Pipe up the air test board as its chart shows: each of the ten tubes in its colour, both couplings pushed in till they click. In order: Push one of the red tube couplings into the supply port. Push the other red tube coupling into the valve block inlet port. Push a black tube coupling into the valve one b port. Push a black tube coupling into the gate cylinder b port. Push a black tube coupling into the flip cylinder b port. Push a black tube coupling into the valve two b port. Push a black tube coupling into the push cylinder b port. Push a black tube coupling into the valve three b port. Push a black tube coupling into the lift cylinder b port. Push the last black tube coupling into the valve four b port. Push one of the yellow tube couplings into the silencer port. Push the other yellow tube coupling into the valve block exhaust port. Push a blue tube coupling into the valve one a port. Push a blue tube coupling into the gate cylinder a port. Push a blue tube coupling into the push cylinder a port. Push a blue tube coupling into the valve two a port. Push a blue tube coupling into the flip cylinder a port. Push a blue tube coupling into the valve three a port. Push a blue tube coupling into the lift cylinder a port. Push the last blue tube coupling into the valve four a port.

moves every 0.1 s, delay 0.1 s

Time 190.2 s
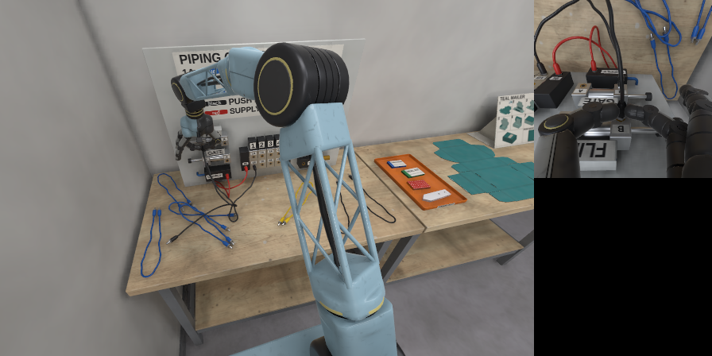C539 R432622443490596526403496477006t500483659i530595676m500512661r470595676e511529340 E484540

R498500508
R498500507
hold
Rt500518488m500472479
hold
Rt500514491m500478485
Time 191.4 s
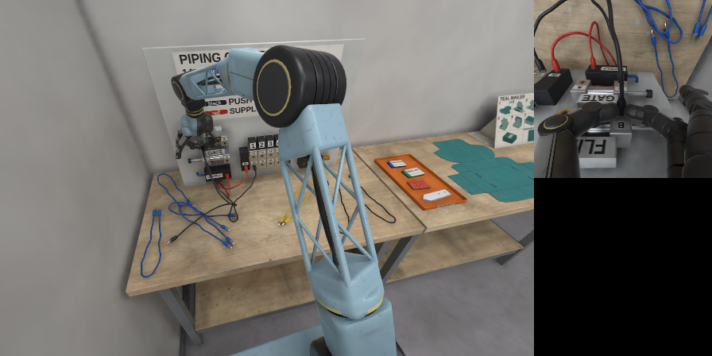C539 R432622444490596526403496477008t500482659i530595676m500513661r470595676e511529340 E484540

R502495488t500493499i500510495m500508499r500510495
R504491484t500492499i500517491m500510499r500518490
R507485477500500499500i500517490r500520488
R511480471t500502500i500516489m500500499r500516489
R517480467t500501500i500514489m500501500r500513490
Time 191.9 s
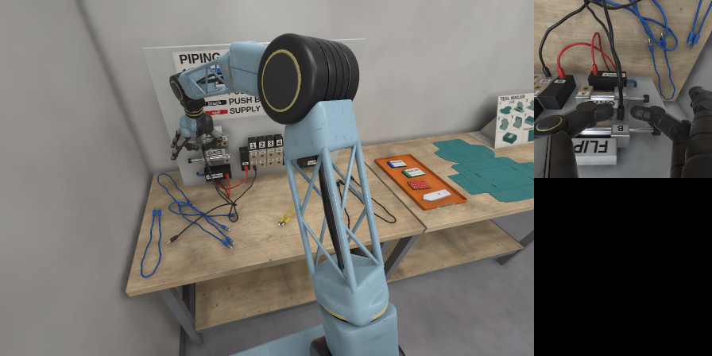C539 R434618435491596526403497477025t500474658i530611668m500523660r470612667e515522330 E484540

R526482468t500497500i500511492m500504500r500509493
R536488470t500492500i500507494m500508500r500506495
R542493473t500489500m500511500r500503497
R546497474498500499500t500488504m500511503
R547498475498501498500t500488509i500505496m500512508
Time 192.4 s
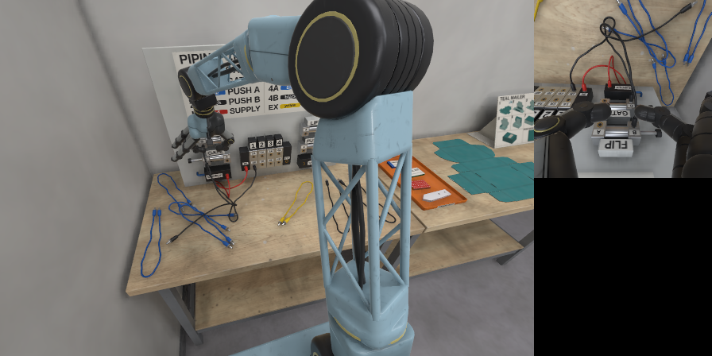C539 R452611419491596527403497477039t500468658i530621660m500530660r470624658e526510310 E484540

R548499475i500505496m500509508
R548498474
R548498475499500499500m500501502
R548498475t500498502
R548499475498501498500t500499500
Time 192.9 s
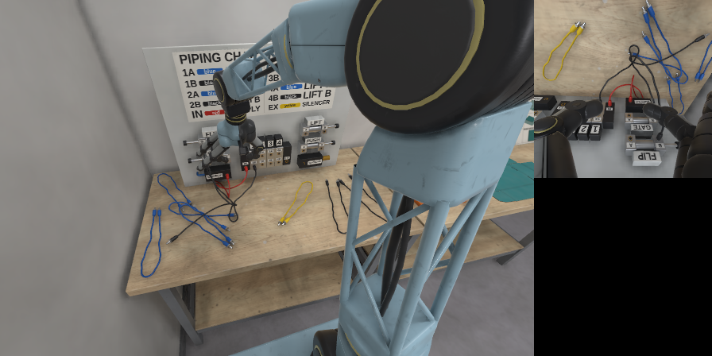C539 R478610405492596526403498477060t500457667i530624657m500541669r470624657e534504288 E484540

R548498475t500500499
R548499475
R547499475499500499500
R542498478
R535499482
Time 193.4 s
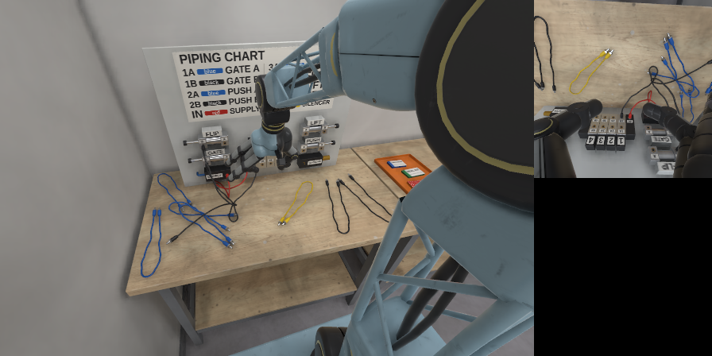C539 R504609391493597525403499478060t500457667i530625657m500541669r470624657e536503267 E484540

R525500488498501498500
R516499492
R507500497499500499500
R502500499
hold
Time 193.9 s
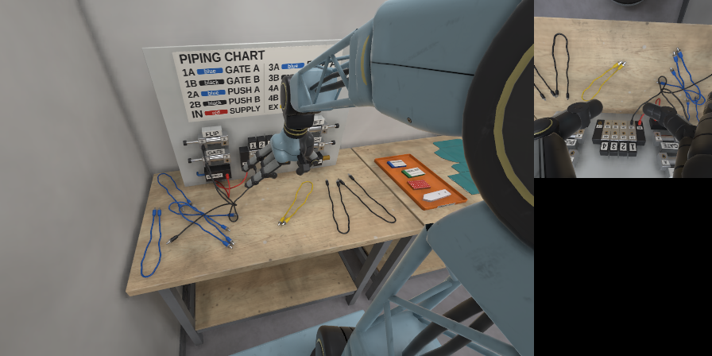C539 R513609386495597524402500478060t500457667i530625657m500541669r470624657e536503263 E484540

hold
R503502504t500502498m500498498
R506506510500498500500t500505492m500495492
R511511520500496501500t500508491m500492491
R515515528500495501500t500510493m500490494
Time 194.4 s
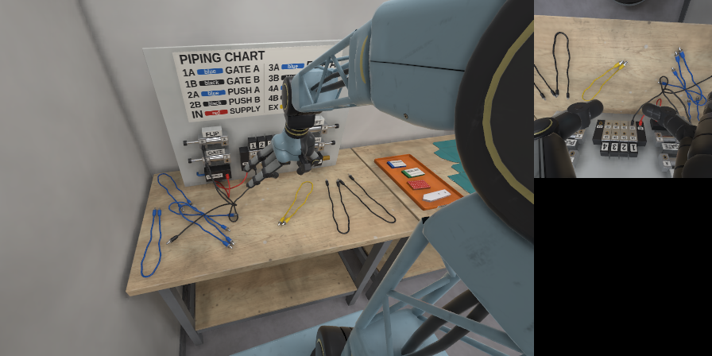C539 R515611389494597524403500476052t500460663i530625657m500537664r470624657e537503268 E484540

R519518536500494501500t500508497m500490498
R522520541500492501500m500494499
R524520543501492501500t500504501m500495500
R525519543501492501500t500503501m500496500
R524518543501492501500t500504501m500497500
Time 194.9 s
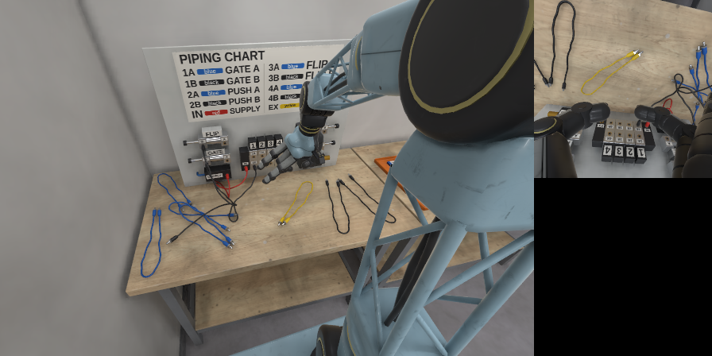C539 R526621410489597522407498463032t500470657i530625657m500526660r470624657e540505293 E484540

R524519544501492501500t500505499i500499500m500497498r500499501
R524519544501492501500t500501500i500500499m500499500r500501500
R524519544501492501500i500500499m500498500
R523520543501492501500t500503498i500497503m500492497r500496504
R523522542501493501500t500501500i500501500m500501500r500499501
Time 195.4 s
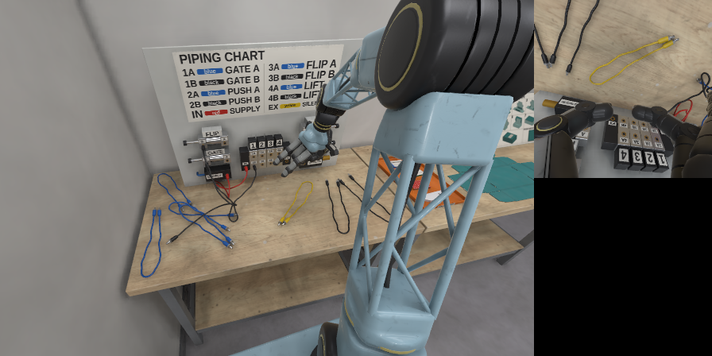C539 R539632434484597519414496449026t500473658i530624657m500522660r470625656e548514320 E484540

R521527538501493501500
R518533534500494500500r500502498
R513538530501495500500m500502501
R508541526501497500500
R504539521501498500500
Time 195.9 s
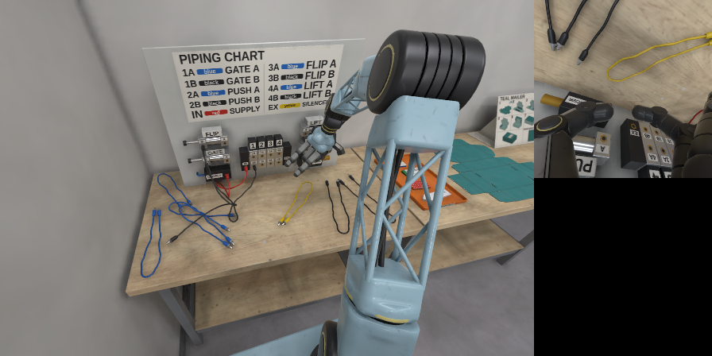C539 R549649453481597517421495439025t500474658i530625657m500523660r470624657e557528342 E484540

R500534518
R498524513
R498514508
R499506503
hold
